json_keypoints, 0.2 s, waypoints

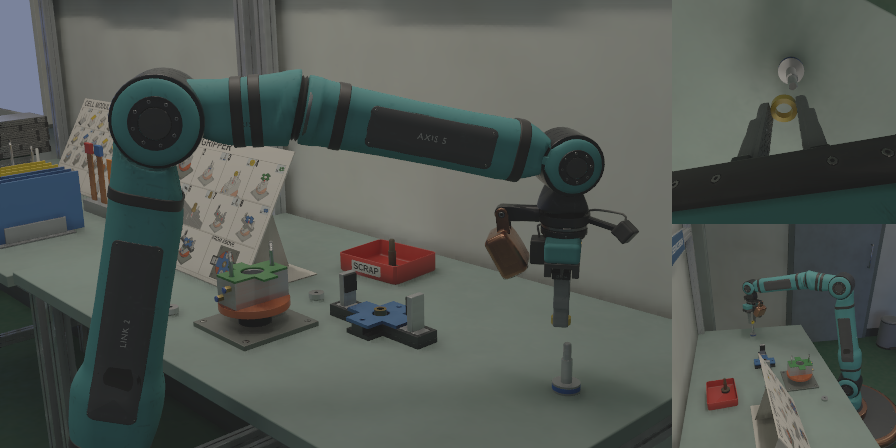R 593 -396 113, 0 1 -100, -83 -56 -1, 27. Camera -416 -1111 584, 62 74 -26, 76 -65 -4
{"arm": {"points": [592.0, -396.8, 232.9, 612.0, -383.0, 113.1, 573.2, -409.0, 112.7]}}

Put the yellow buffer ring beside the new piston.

{"arm": {"points": [588.0, -412.3, 218.3, 596.6, -406.9, 98.3, 580.0, -418.0, 98.3]}}
